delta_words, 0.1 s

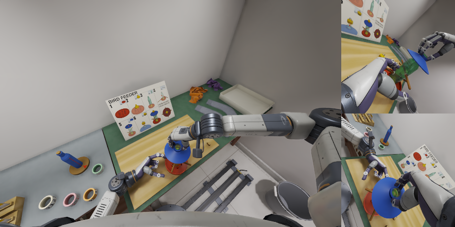R 36 509 258, -1 100 -2, -92 0 39, 34, tips 15 22 124, 24 71 125, 6 71 125, -10 43 56, -22 42 51. L -40 619 206, 99 10 -7, -7 -1 -100, 78, tips 16 0 125, 24 -93 125, 7 -93 125, -10 -40 66, -22 -39 59. Base. Head -1 47. Camera 732, 0 73 68, 100 0 0

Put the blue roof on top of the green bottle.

R down 6 tipaway 0 close 15t502514497i498494499m500494498r500499500l500500500 L right 0 open 1t500500500i500501500m500501500r500500500l501500499 B500500500 E501500
